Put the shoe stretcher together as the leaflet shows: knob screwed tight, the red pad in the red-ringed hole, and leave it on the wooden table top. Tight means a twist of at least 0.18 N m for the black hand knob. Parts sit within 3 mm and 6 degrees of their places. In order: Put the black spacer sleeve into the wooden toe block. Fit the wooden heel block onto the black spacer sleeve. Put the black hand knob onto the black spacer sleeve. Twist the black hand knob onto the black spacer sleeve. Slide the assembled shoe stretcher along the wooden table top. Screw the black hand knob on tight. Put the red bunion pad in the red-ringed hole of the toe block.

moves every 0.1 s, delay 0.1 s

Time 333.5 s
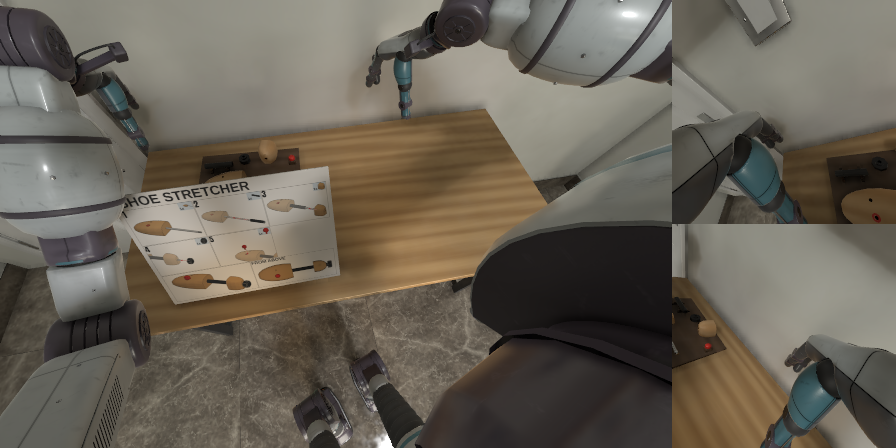C563 R532611394500600500448500586119t521486652i530630654m506630655e648551319 L386608368500600499551499414119t521514652i530370654m506370654e402622255

hold
R500498500 L500501500
R500493500e500499499 L500502500e502497496
R500487501e500498498 L500502500e503493493
R500482501501500500500e499496497 L500501500e504488490
R500482500e499497497 Le506487488
R500480500e498496496 Le506483487
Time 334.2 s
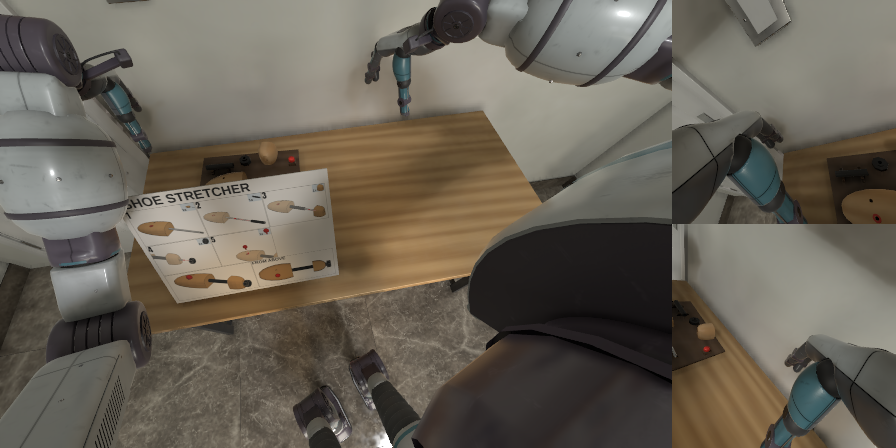C563 R531610396500600501448500586119t521486652i530630654m506630655e647554320 L385612370500600499551499414119t521514652i530370654m506370654e402624254

R500480500500500500500e498496496 Le507482487
R500482500e497497496 L500501500e507482488
R500486499e497499496 Le506483489
R500490499e497501496 L500499500e505485491
R500495499e497503497 L500499500e503489494
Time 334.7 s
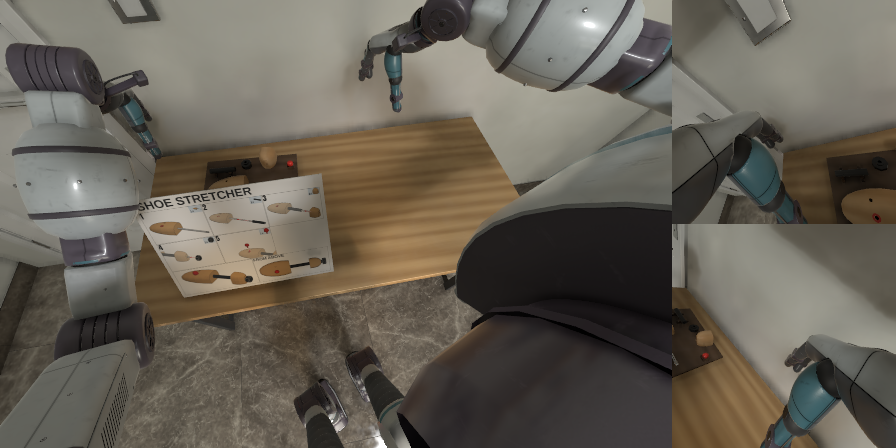C563 R527612402500600501448499585119t521486652i530630654m506630655e642564324 L381624376500600499551499414119t521514652i530370654m506370654e402627255

R500501499499500499500e497505498 Le502495497
Re498505500
L500499500
hold
hold
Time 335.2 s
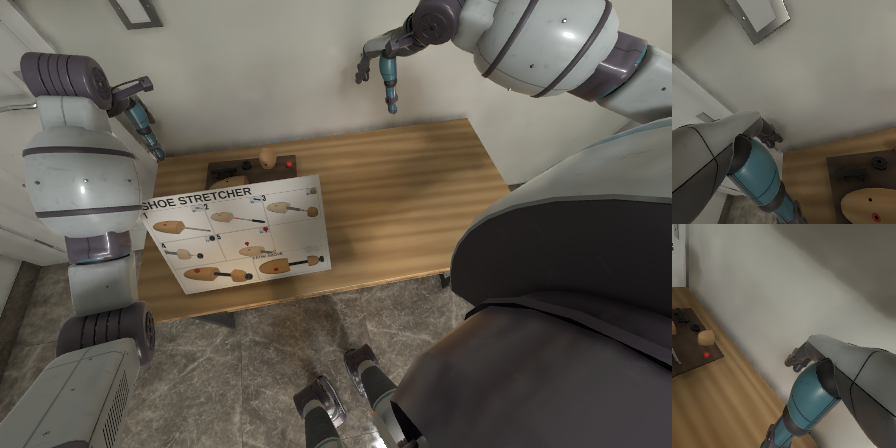C563 R525615404501600500448500585119t521486652i530630654m506630655e640569326 L380628378500600499551499414119t521514652i530370654m506370654e401627255

R501499500t500501500i500499500m500499500 Lt500499500i500501500m500501500
Rt500504501i500496501m500496500 Lt500496501i500504501m500504500
Rt500507501i500493501m500493500 Lt500493501i500507501m500508500
Rt500509501i500491501m500490500 Lt500492501i500507501m500510500
Rt500510500i500490500m500489500 Lt500493500i500505500m500505500
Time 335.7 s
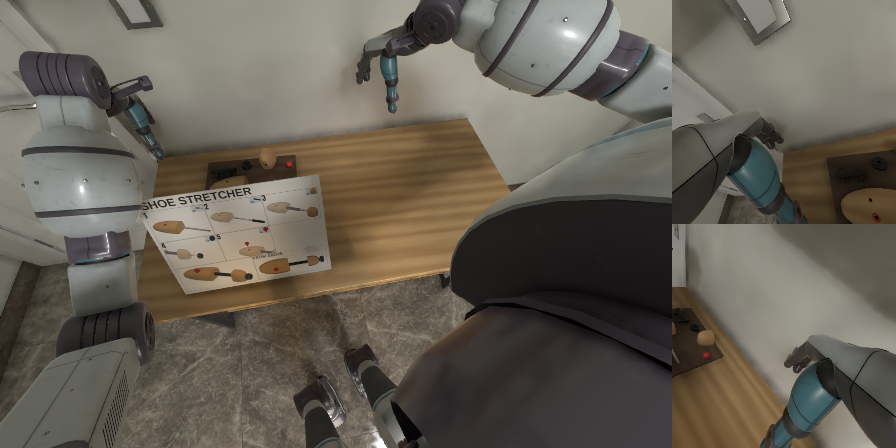C563 R526615404501600500448500585114t521490653i530625655m506626654e640569326 L380627378500600499551499414115t522510653i530375655m506374654e401627255

Rt500510500i500490500m500489500 Lt500495500i500504500m500505500
Rt500511500i500490500m500489500 Lt500497500i500504500m500504500
Rt500511500i500490500m500489500 Lt500495501m500503500
Rt500511500i500490500m500489500 Lt500499500i500499500
Rt500511500i500490500m500489500 Li500500499
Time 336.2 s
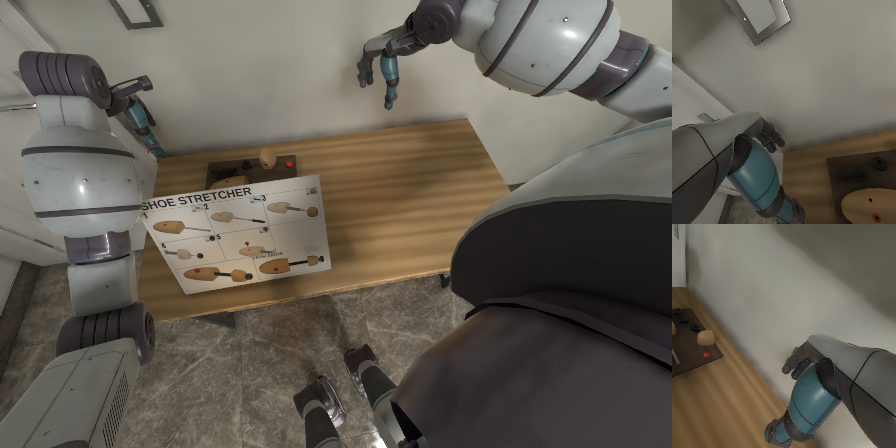C563 R526615404501600500448500585081t522507653i530608655m506609654e640569326 L380627378500600499551499414097t522501653i530383655m506383654e401627255

Rt500510500i500489500m500489500 Li500501500
Rt500510500i500489500m500489500
Rt500509500i500489500m500489500
Rt500509500m500490500
Rt500509500i500494500m500495500
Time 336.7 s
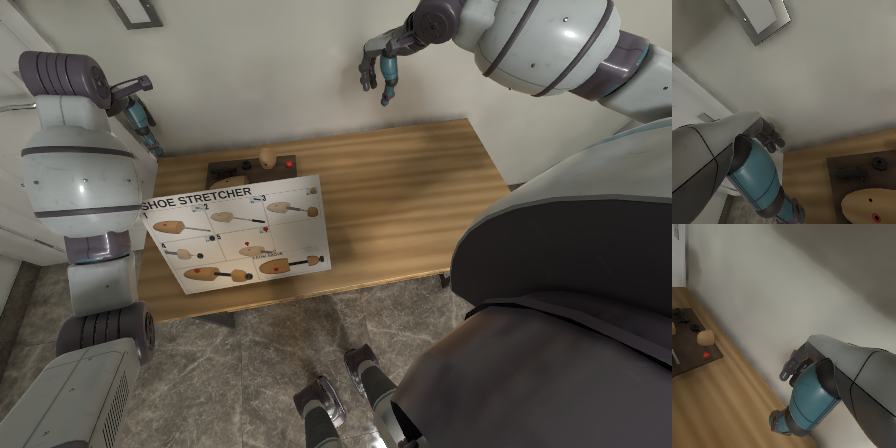C563 R526615404501600500448500585048t522523653i530591655m506591655e640569326 L380627378500600499551499414097t522501653i530383655m506383654e401627255

Rt500499500m500499500
Rt501509498i500490498m500496499
Rt500501500i500498500m500498500
Rt500501500i500498500m500499500
Rt500511498i500494498m500496499
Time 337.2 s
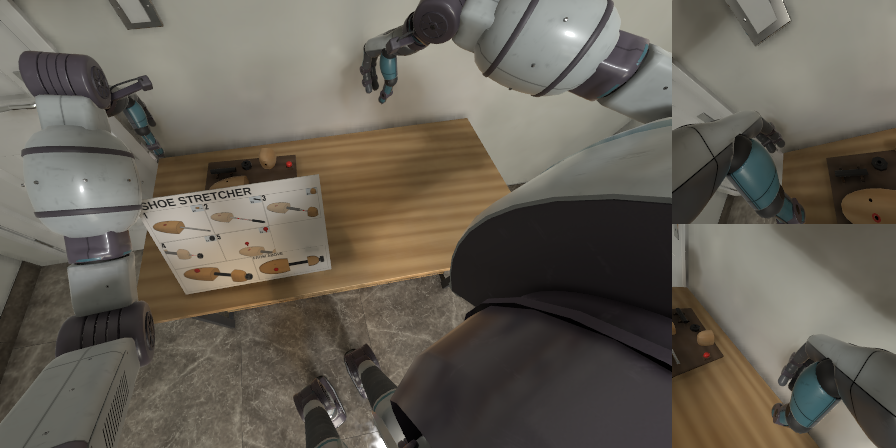C563 R526615404501600500448500585029t522532652i530581654m506584654e640569326 L380627378500600499551499414097t522501653i530383655m506383654e401627255

Rt499500500i500501500m499500500
Rt500499501m500501501
Rm500502501
hold
Ri500501500
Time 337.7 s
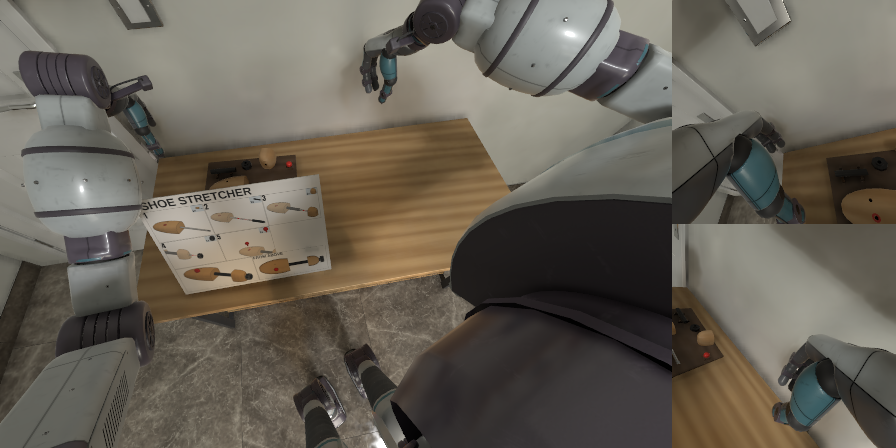C563 R526615404501600500448500585031t522532654i530583655m506584655e640569326 L380627378500600499551499414097t522501653i530383655m506383654e401627255

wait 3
L501500501
L504499503500502500500
L508497507500505501500e495495502
L514495510500509502500e491492504
L518493514500512502500e488489505
L524493516500514502500e487486507
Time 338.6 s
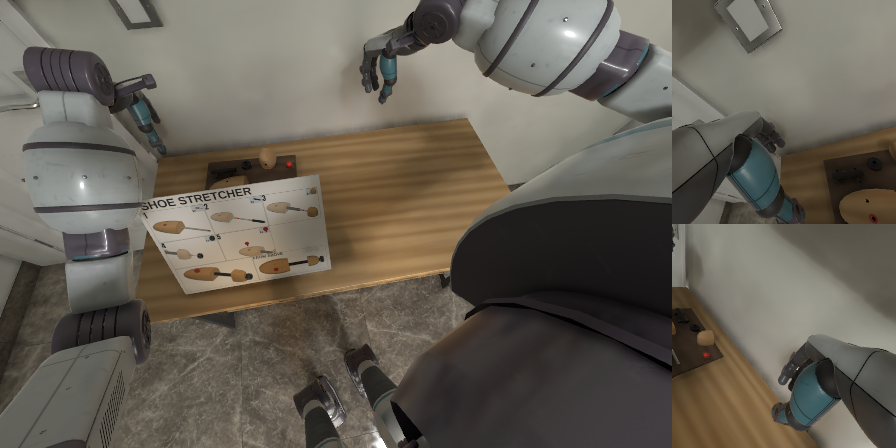C563 R526615404501600500448500585031t522532654i530584654m506584655e640569326 L383626381499600499545500411097t522501653i530384655m506383654e399625256

L528492517500517502500e485482508
L532493518499520503500e483479508
L534496517499522503500e481477509
L535498515498523503500e479474508
L535501511498524502500e477472508
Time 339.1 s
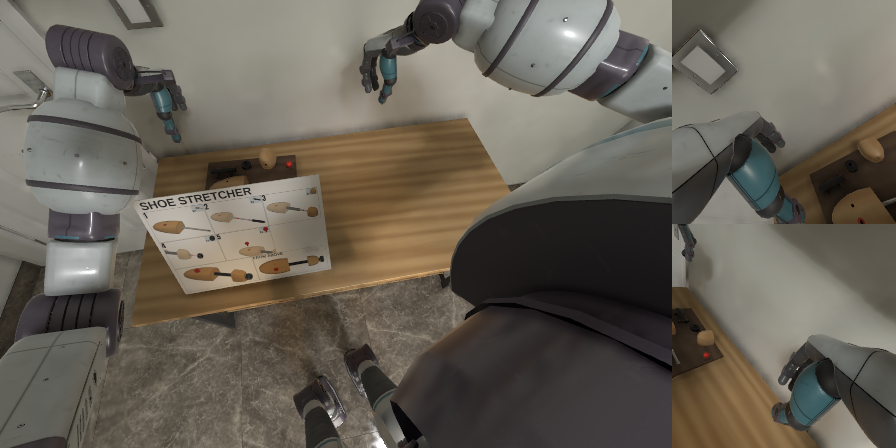C563 R525615404501600500448500585031t522532654i530584654m506584655e640569326 L396623389492600498516500401097t522501653i530383655m506383654e392616261

L533503508497524502500e476468507
L530508504496524501500e476467506
L524510500495523500500e475464506
L518514495494522500500e475462504
L510516491494520499500e475461501
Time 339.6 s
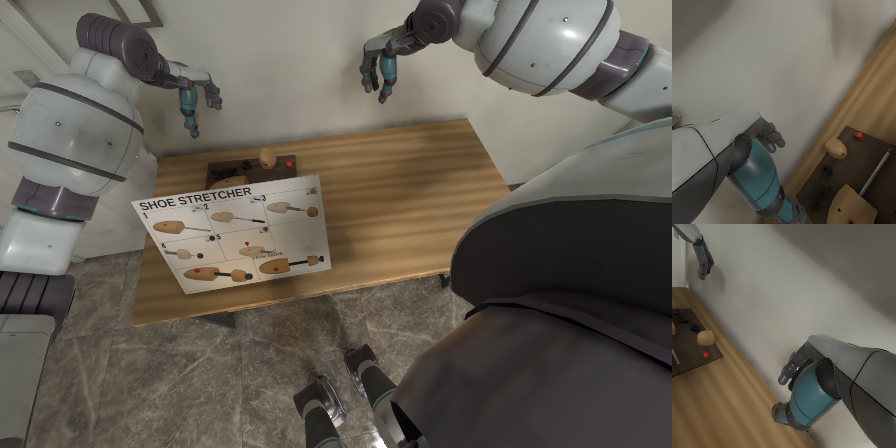C563 R526615404501600500448500585031t522532654i530584654m506584655e640569326 L412626392486599496475492403097t522501653i530383655m506383654e380600265

L503516489494518498500e475459500
L495518486493515497500e476459498
L487518484493513497500e477459496
L479514484494510496500e478459494
L473513483494508496500e480460492
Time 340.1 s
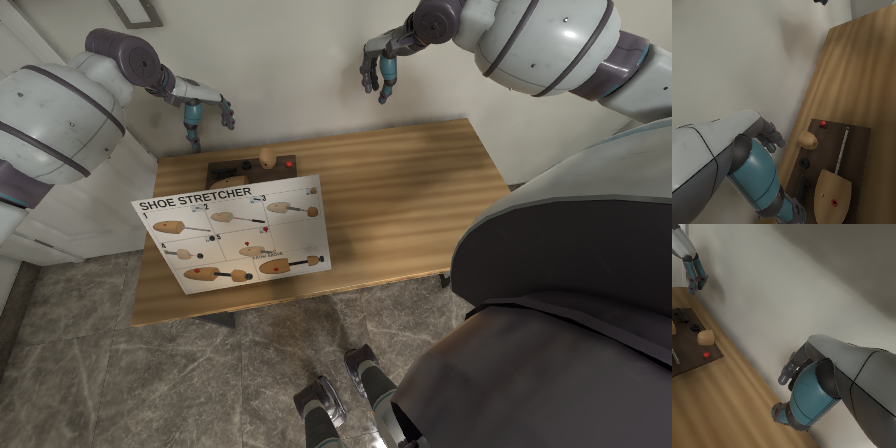C563 R526615404501600500448500585031t522532654i530584654m506584655e640569326 L412635385485598489448482416097t522501653i530384655m506383654e368579265

L468511482495505496500e481462490
L463507483496503496500e483462489
L460506483497500495500e484465488
L459504484498499496500e486468487
L459501485499497497500e487470487
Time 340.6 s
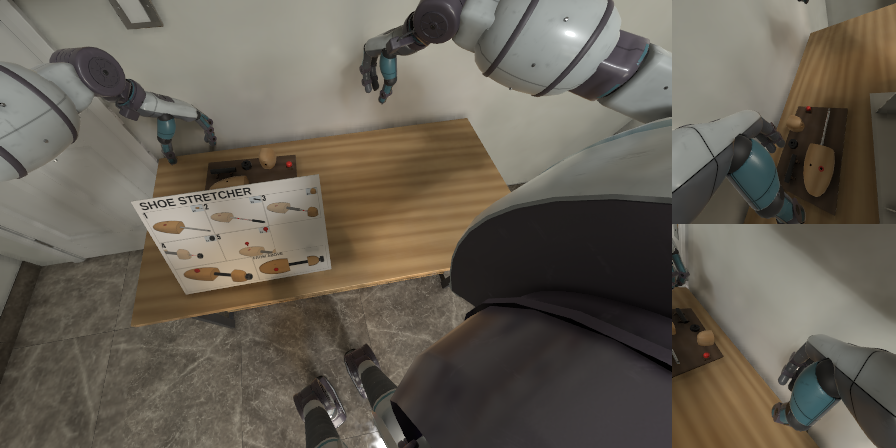C563 R526615404501600500448500585031t522532654i530584654m506584655e640569326 L395640377490598482441480422097t522501653i530384655m506383654e359560260

L459499487500496497500e489472488
L462498488500496498500e491476489
L465497489500496498500e493480490
L469496491501497499500e494482491
L474498493501497499500e495486492
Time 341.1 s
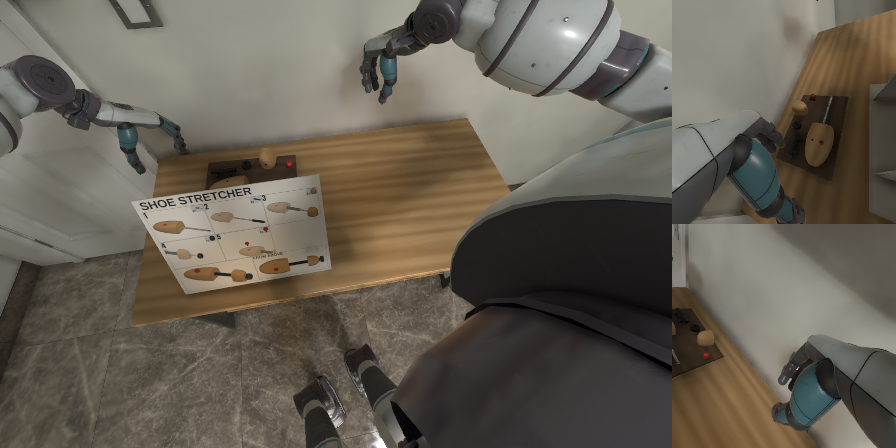C563 R526615404501600500448500585031t522532654i530584654m506584655e640569326 L375639370495598482445482419097t522501653i530384655m506383654e353547254

L480498494501497499500e496489494
L486498496e498492496
L491497498500499500500
hold
hold
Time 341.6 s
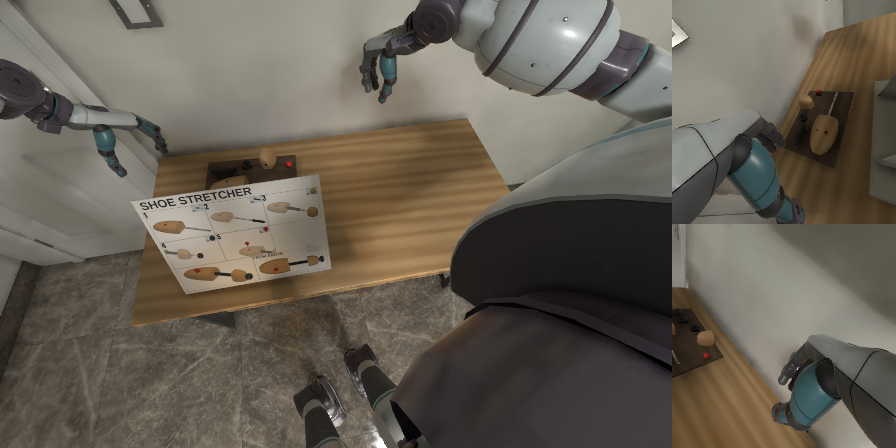C563 R525615404501600500448500585031t522532654i530584654m506584655e640569326 L366638367497599484448485416097t522501653i530384655m506383654e352542251

hold
hold
hold
R499501500
R498504501499501501500
R496508502498502502500
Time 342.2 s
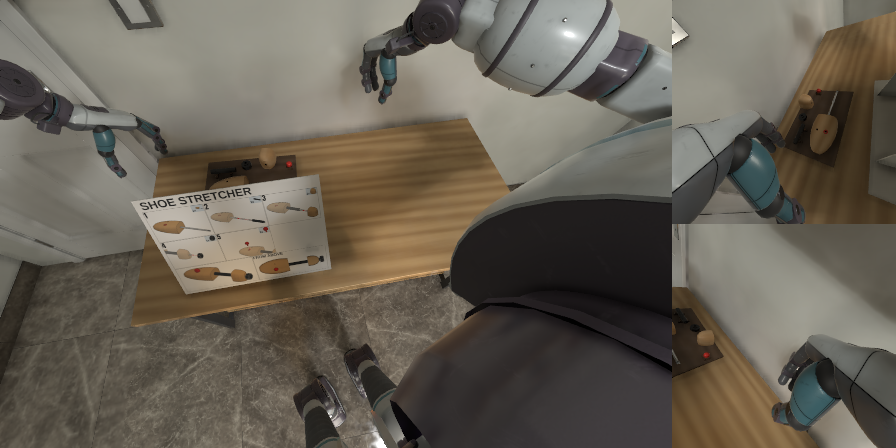C563 R525615404501600500448500585031t522532654i530584654m506584655e640569326 L365638367497599483448484416097t522501653i530384655m506383654e352542251

R493512503497503502500e493511504
R490515504496504502500e490514506
R486519505495505503500e488517507
R483522505494505504500e485519508
R478526504494505504500e481522510
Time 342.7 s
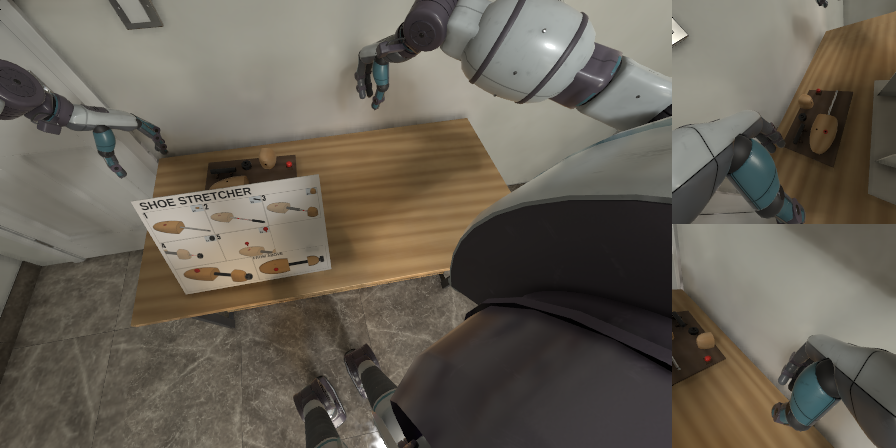C563 R521621406497600494453503588031t522532654i530584654m506584655e635575328 L366638367497599483448484416097t522501653i530384655m506383654e352542251

R473528503493506504500e477524511
R468530502493506504500e472525513
R463531502492506503500e468525515
R458533500492506502500e464525517
R452532499492506502500e460523519 L500501500
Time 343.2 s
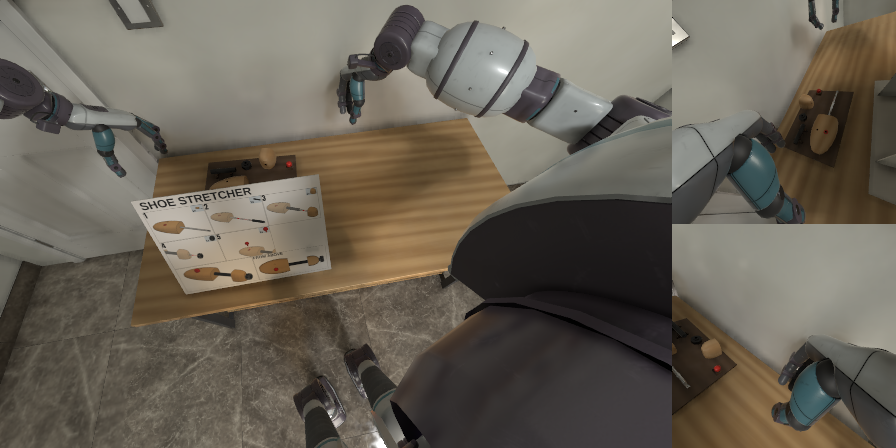C563 R506635407489598482462513591031t522532654i530584654m506584655e623588334 L366638367497599483448484416097t522501653i530384655m506383654e352542251

R446530497493505502500e456521519
R442528495493504501500e452518520
R438526492494504500500e449515521
R436525491495504499500e446511521
R434522489496503498500e443508521
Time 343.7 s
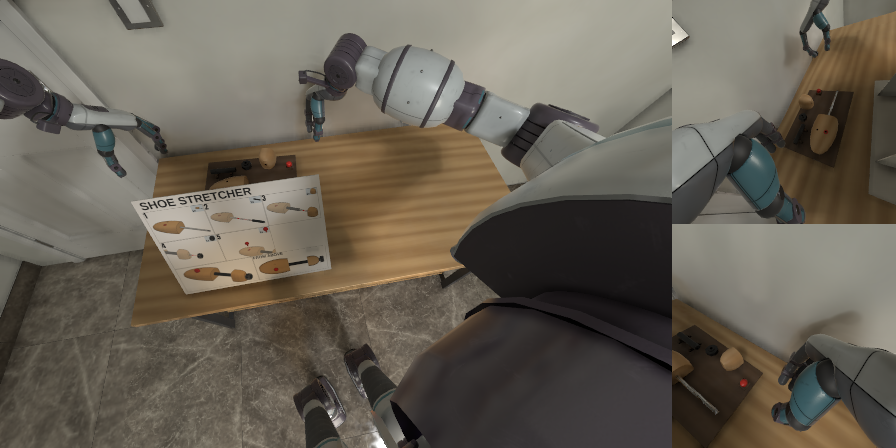C563 R479650404485594469469525592031t522532654i530584654m506584655e599598345 L366638367497599483448484416097t522501653i530384655m506383654e352542251

R434516489497503497500e441502520
R435513487498503497500e441498519
R437509488500502496500e441494518
R439506488502502495500e441490516
R442504489503502495500e442487514
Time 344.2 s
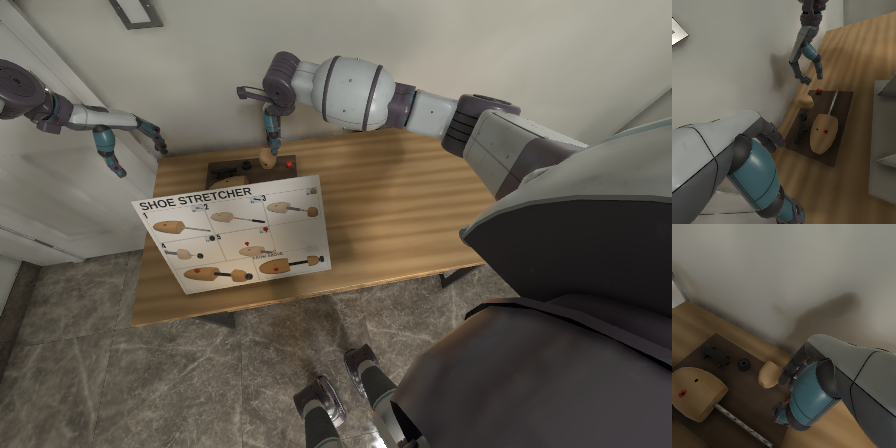C563 R446659398488593465475532592031t522532654i530584654m506584655e569598355 L366638367497599483448484416097t522501653i530384655m506383654e352542251

R446500490504502495500e444484512
R451498492505502495500e447482509
R455495493506501495500e450480507
R459491496507501496500e454478506
R464492496507502496500e458479504
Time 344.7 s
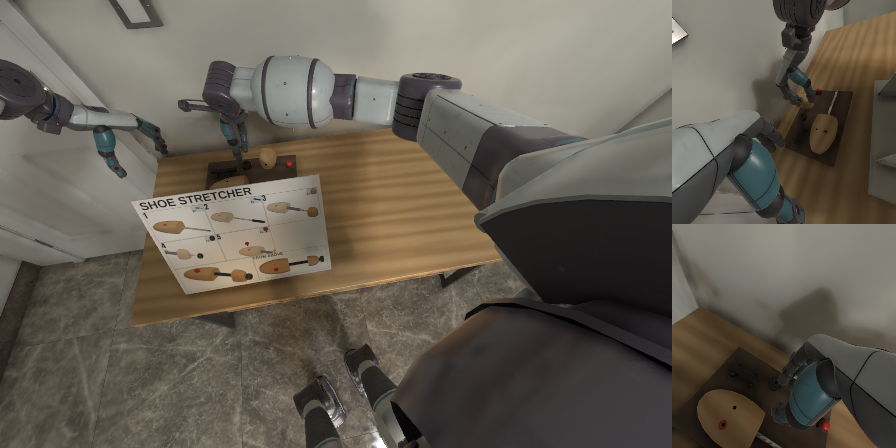C563 R419659393496596471481528594031t522532654i530584654m506584655e541590360 L366638367497599483448484416097t522501653i530384655m506383654e352542251

R468492498507502496500e462481502
R472489499507501497500e466481501
R476489500507501498500e471483500
R481491500506501498500e476485499
R485493501505501498500e480488499
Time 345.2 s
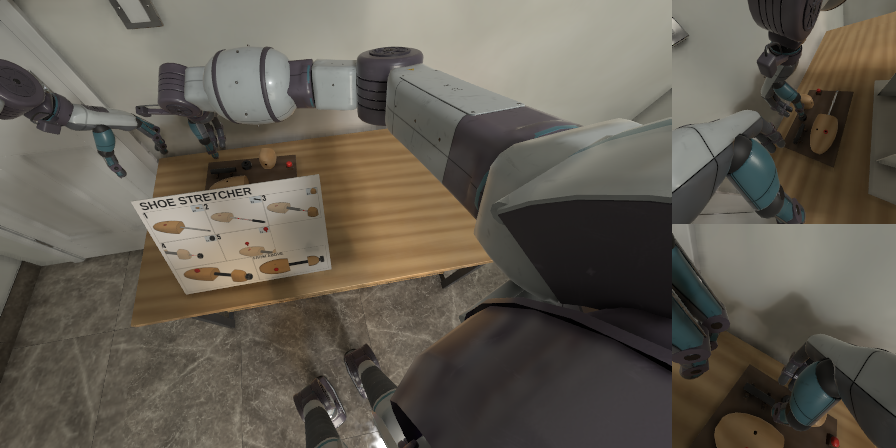C563 R404654393501598483485517597031t522532654i530584654m506584655e522580361 L366638367497599483448484416097t522501653i530384655m506383654e352542251

R489493502504501499500e485490499
R493496500e491494499
R497497500501500500500e495497500
hold
R500501500
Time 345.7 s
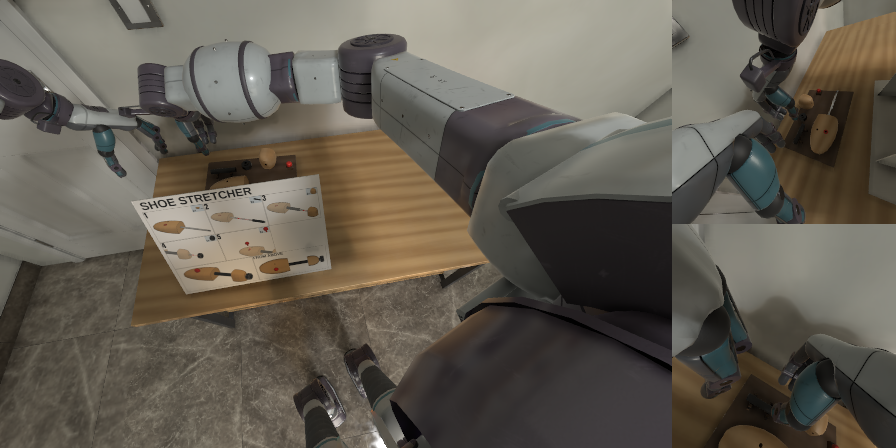C563 R398652394503599488486512598031t522532654i530584654m506584655e515576361 L366638367497599483448484416097t522501653i530384655m506383654e352542251

hold
hold
R500506500
R500512500
R500522500
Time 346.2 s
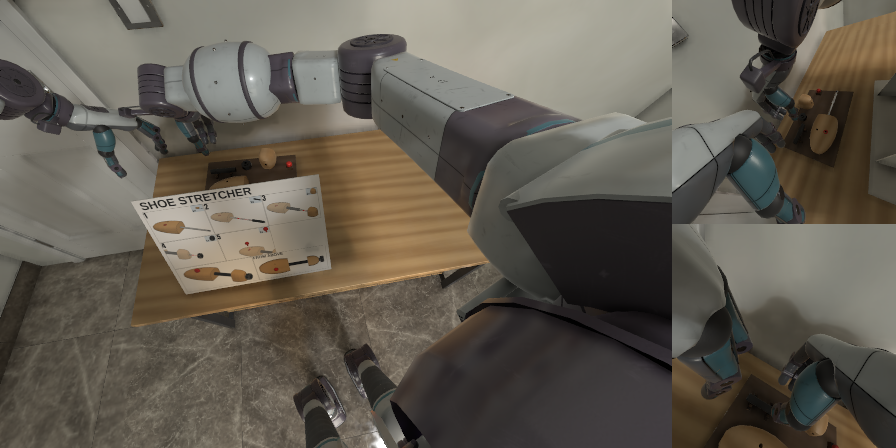C563 R398652394503599488486512598031t522532654i530584654m506584655e515576361 L366638367497599483448484416097t522501653i530384655m506383654e352542251

R500529500501500500500
R500534500e494514493
R500533500e494513493
R500524501501501500500e495510495
R501518500e497508496
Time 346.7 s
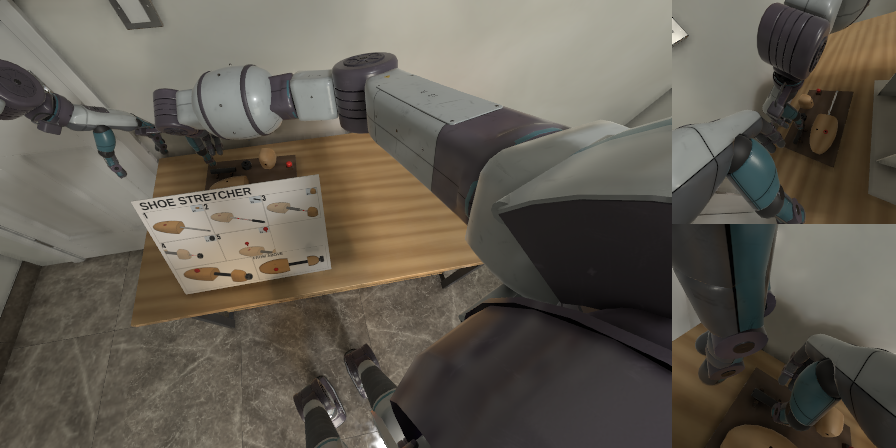C563 R398666394503599489486512598031t522532654i530584654m506584655e513583358 L366638367497599483448484416097t522501653i530384655m506383654e352542251

R500509500
hold
hold
hold
R500505500
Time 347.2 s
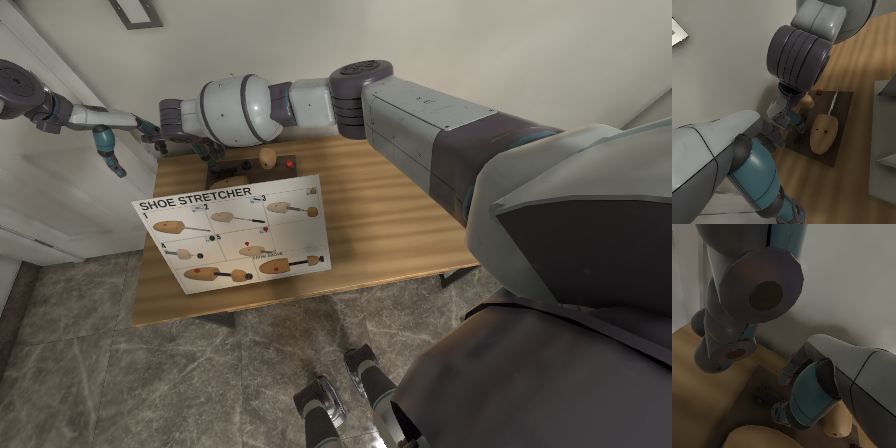C563 R398671394503599489487511599031t522532654i530584654m506584655e512585356 L366638367497599483448484416097t522501653i530384655m506383654e352542251

R500511500
R500519500499499500500
R500522500
R501520500
R501515500t500503500i500499500m500498500
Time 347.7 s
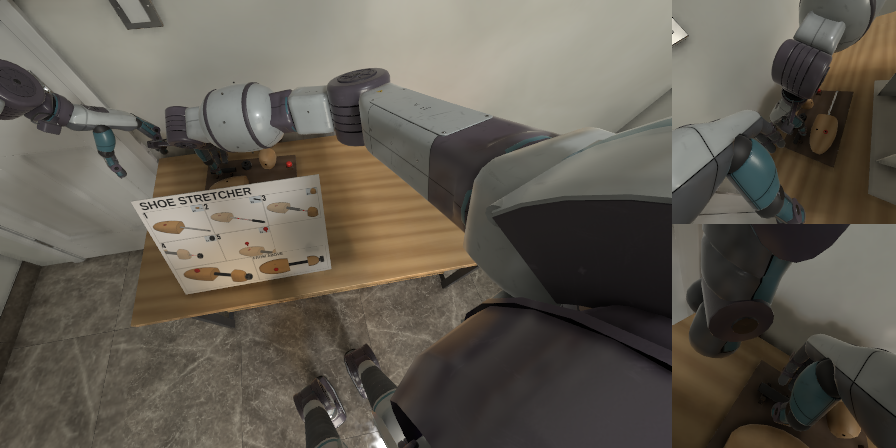C563 R398677394503599488486512598031t522532654i530584654m506584655e511588355 L366638367497599483448484416097t522501653i530384655m506383654e352542251

R500508501t500506500i500495500m500494500
R500505500t500506500i500492500
R500503500t500506500i500495500m500494500
R500502500t500505500i500495500m500494500
Rt500502499i500499499m500499499
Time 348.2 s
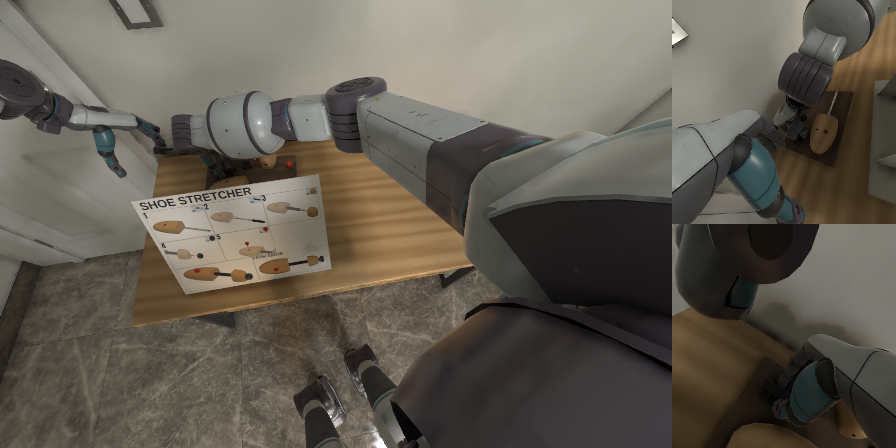C563 R398682394503599488486512598018t522538654i530577655m506578655e510590353 L366638367497599483448484416097t522501653i530384655m506383654e352542251

Rt500508498i500494499m500497499
Rt501515495i500490497m500495497
Rt501514496m500495498
Rt501515496i500490497m500494498
hold
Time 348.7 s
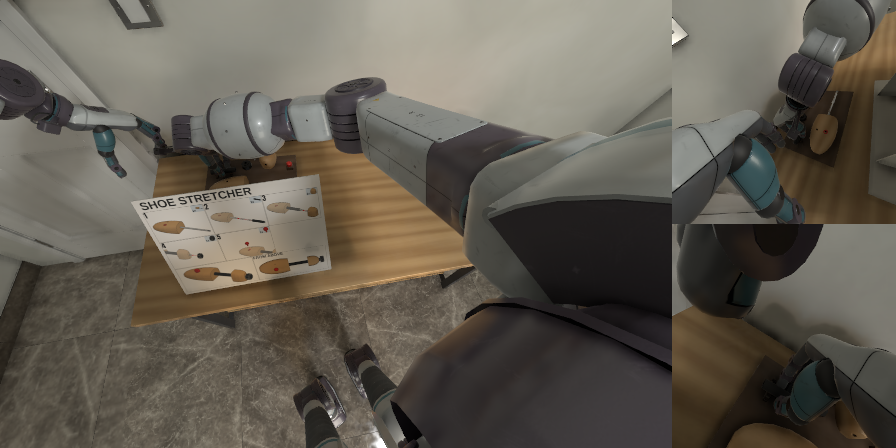C563 R398682394503599489486512598011t522543653i530574654m506575654e510591353 L366638367497599483448484416097t522501653i530384655m506383654e352542251

hold
hold
R500494500
R500486500e504491506
R500473500e506485509
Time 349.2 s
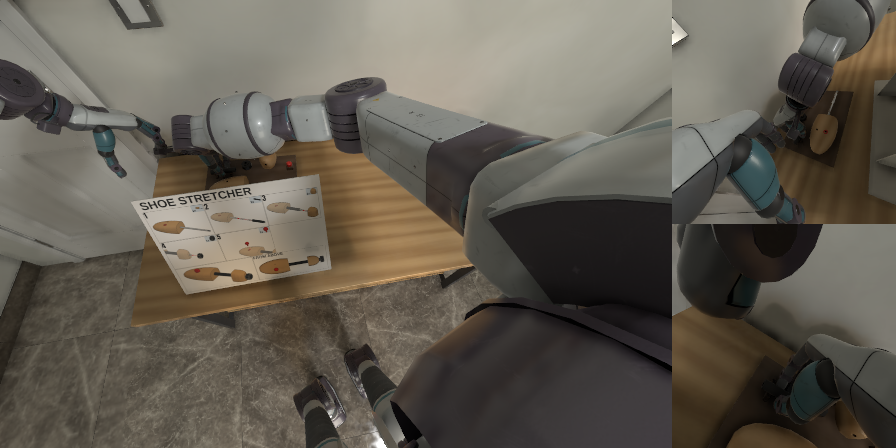C563 R398682394503599488486512598011t522543653i530573654m506574654e510590353 L366638367497599483448484416097t522501653i530384655m506383654e352542251

R501465500e509482511 L501500500
R508461502498499500500t502516495e515481513 L506502501500497500500
R517464503496498499500t502518494i499489496m501494498e522482514 L514506502500494500500
R532469507492496498500t502520492i499487495m501493497e533484516 L526511505500490500500
R544475508489494497500t503521492i499486495e542485517 L536514507500487501500
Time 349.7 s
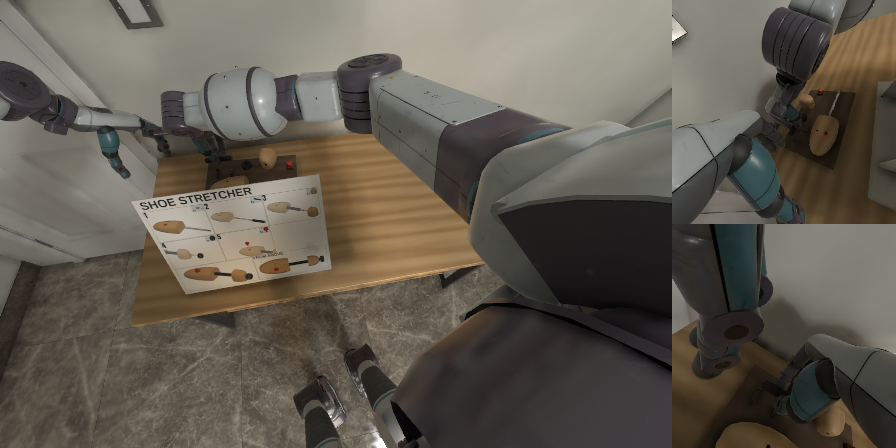C563 R402665395503599487485513598010t522543653i530573654m506574654e517582359 L368639367498598483451484414097t522501653i530384655m506383654e352541252

R554480511488492496500e549486516 L544519508500484501500
R558481512487491496500e550486513 L547519508500483500500
R559481512486492496500e549487510 L547518508501483500500e513490521
R559482511486492496500e546487507 L546519508501482500500e512503519
R558483510486492496500e543488505 L547521507500482500500e511514518
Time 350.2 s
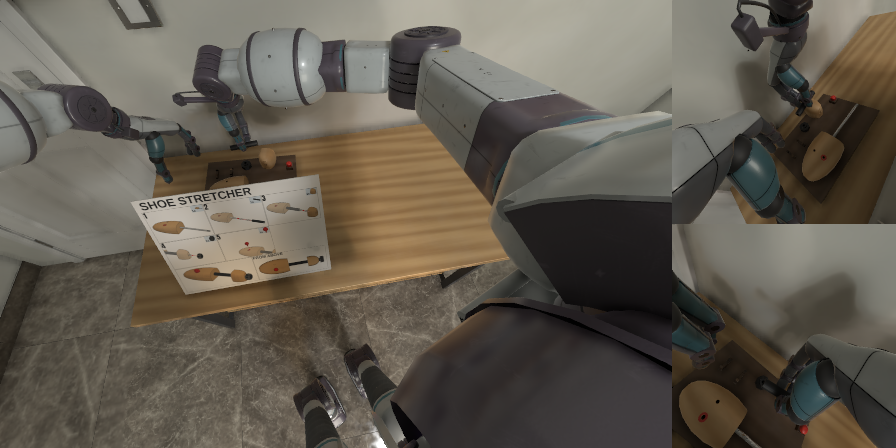C563 R428654398512594469474533591010t522543653i530574654m506574654e540575366 L388647371502598483476484404097t522501653i530384655m506383654e357534260

R557482511486491496500e539488504 L546519509500482500500e512517519
R554483511487492496500e534489502 L543521508501483500500
R549486509488493496500e528491501 L538525507501485500500
R534489507491495497500 L527526506501489500500
R520494504494497498500 L516529502500494500500
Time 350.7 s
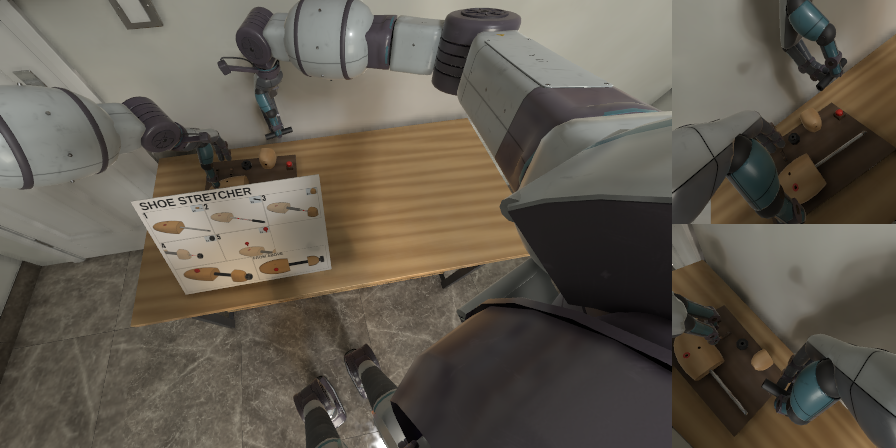C563 R456646402524585453466553578010t522543653i530574654m506574654e560569368 L411658375507599485506484401097t522501653i530384655m506383654e363542270

R508498501 L506525500500497500500
Rt502514495i500490496m500495498 L500517500
R500500500t501513496 L499509500
Ri500490497
Rm500496498
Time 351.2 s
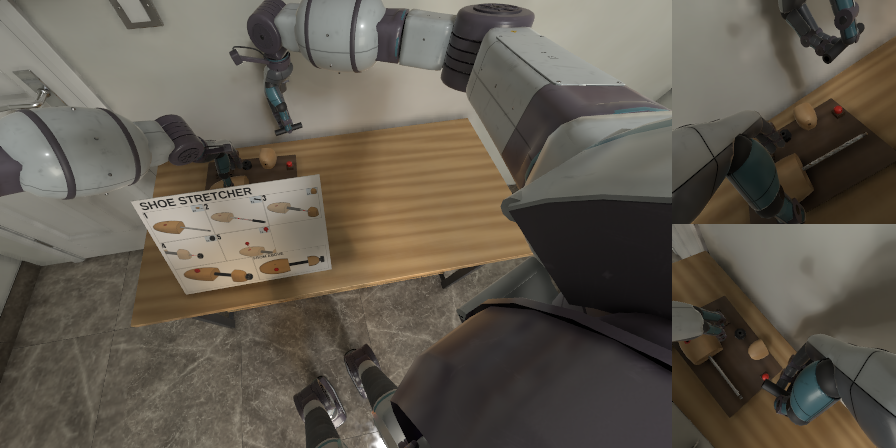C563 R462644403527582449464557574010t522543653i530573654m506574654e563568368 L415669376508599485512484402097t522501653i530384655m506383654e367550273

L501500500
Le502496503
L501501500e506486508
Le510476514
Le513472517
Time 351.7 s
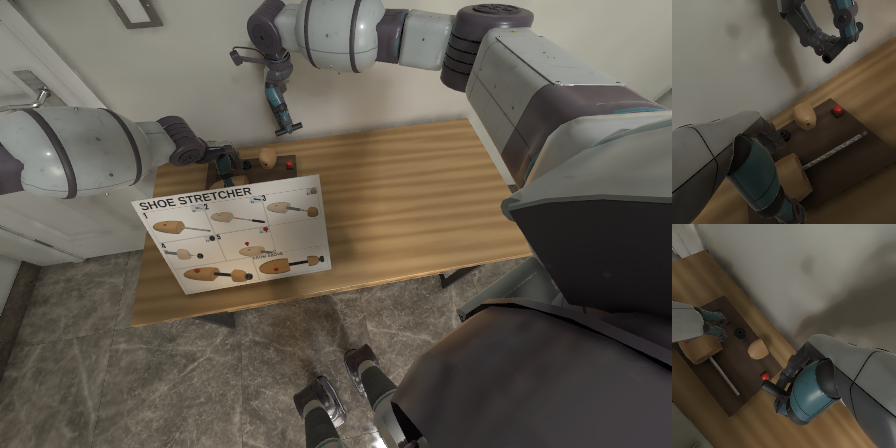C563 R462644404527582449465558574010t522543653i530573654m506574654e563568368 L415669376507599485512484402097t522501653i530384655m506383654e368548275

L501502499e516472518
Le518472518
Le518474517
L500501499499500500500
hold
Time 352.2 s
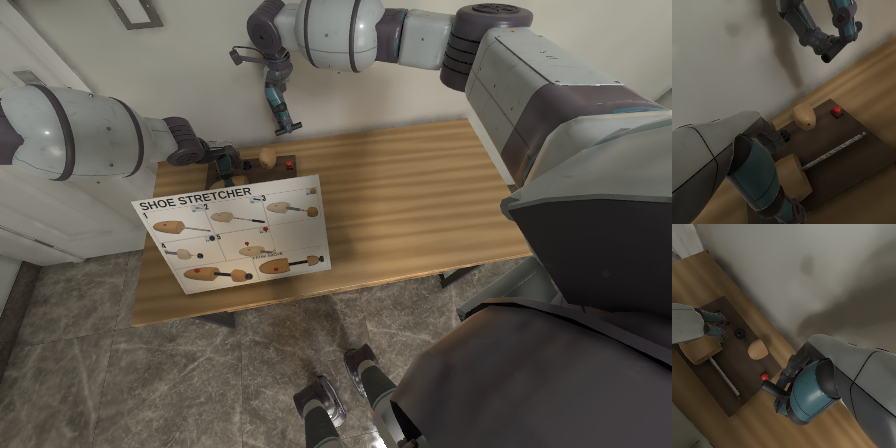C563 R461644404527582449465557574010t522543653i530573654m506574654e562568368 L415669377507599486512485402097t522501653i530384655m506383654e375535283

hold
hold
hold
L500503500
L499507501e495513496
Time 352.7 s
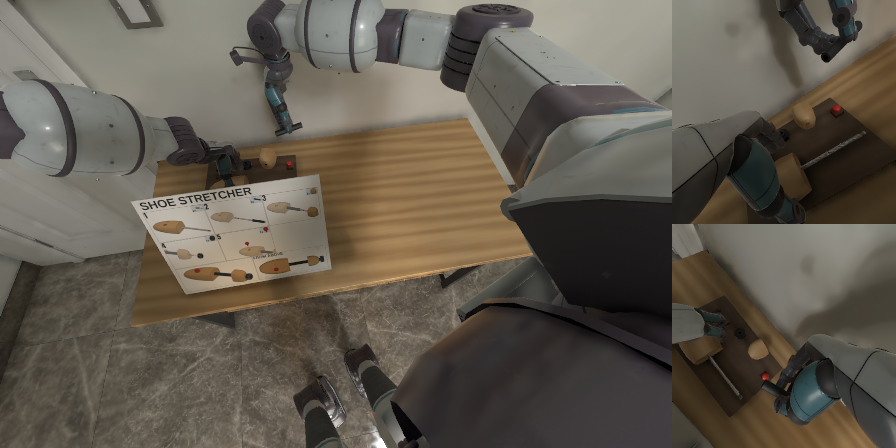C563 R461644404527582449465557574010t522543653i530573654m506574654e563568368 L415669376507599485512484402097t522501653i530384655m506383654e376533284

L499513501e491524493
L497518501501500500500e490531490
L497519502e491532490
L497517502e492531489
L499516500e494527491
